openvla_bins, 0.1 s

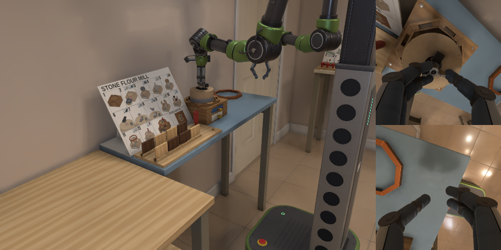R 419 -283 1769, 3 92 38, 96 7 -26, 26, tips 0 -22 146, 12 20 147, -12 21 147. L 70 -218 1530, 3 88 47, 13 -47 87, 17, tips 0 18 145, 12 -17 147, -12 -15 146. Base. Camera 1387, -3 -92 -38

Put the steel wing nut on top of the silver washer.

128 128 128 128 128 128 52 128 128 128 128 128 128 128 128 128 129 128 127 129 157 140 4 128 128 128 128 128 128 128 128 128 128 128 128
